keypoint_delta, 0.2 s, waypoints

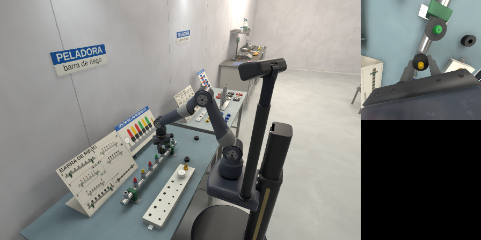R -131 817 1086, 0 100 0, 97 0 22, 36. Base. Camera 925, 0 47 88, 100 1 0

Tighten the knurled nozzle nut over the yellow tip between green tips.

R501500502506499525488500471 B500500500
